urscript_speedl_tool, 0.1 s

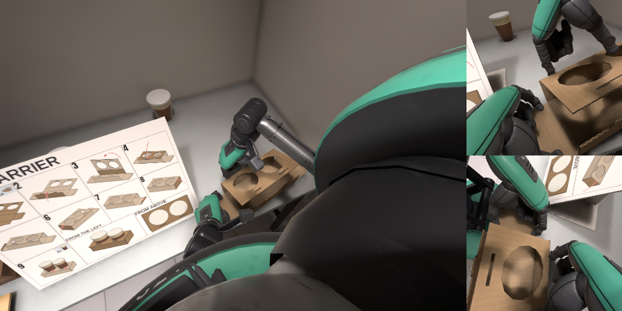R 46 519 289, 47 88 7, -88 47 -11, 63, tips 15 -6 125, 16 101 125, 6 44 75, -10 40 66, -21 39 59. L -3 578 192, 40 89 21, 48 0 -88, 45, tips 17 -6 123, 15 -89 124, 6 -43 75, -10 -40 66, -21 -39 60. Base. Head -36 54. Camera 593, 2 83 56, 100 -3 0

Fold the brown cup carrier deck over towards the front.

speedl(in_tool([0.022, -0.024, 0.011, -0.14, 0.29, 0.62]), a=5) # right
rq_move(88) # right
set_thumb([0.000, 0.000, 0.000]) # right
set_index([0.000, 0.000, 0.000]) # right
set_middle([0.000, 0.000, 0.000]) # right
set_ring([0.000, 0.000, 0.000]) # right
set_little([0.000, 0.000, 0.000]) # right
speedl(in_tool([0.000, 0.000, 0.000, 0.00, 0.00, 0.00]), a=5) # left
rq_move(139) # left
set_thumb([0.000, 0.000, 0.000]) # left
set_index([0.000, 0.000, 0.000]) # left
set_middle([0.000, 0.000, 0.000]) # left
set_ring([0.000, 0.000, 0.000]) # left
set_little([0.000, 0.000, 0.000]) # left
set_base([0.000, 0.000, 0.00])
set_head([0.00, 0.00])
